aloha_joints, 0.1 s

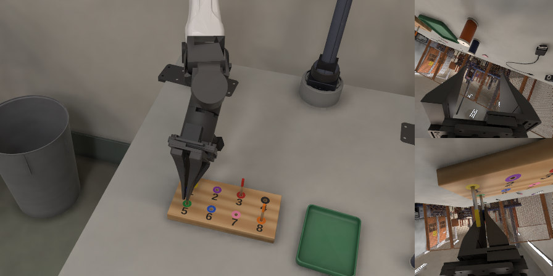R joints 24 2 135 -9 106 11, 447 -172 902, 81 6 -58, -7 100 0, 4. L joints -33 -42 149 30 48 -20, 290 328 955, 79 -29 -54, 19 96 -22, 75. Camera 903 18 1539, -67 -23 -71, -35 94 3
[-0.582, -0.738, 2.601, 0.527, 0.831, -0.356, 1.00, 0.413, 0.035, 2.349, -0.161, 1.846, 0.200, 0.05]

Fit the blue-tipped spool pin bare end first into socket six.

[-0.582, -0.738, 2.601, 0.527, 0.831, -0.356, 1.00, 0.413, 0.034, 2.336, -0.139, 1.848, 0.201, 0.00]
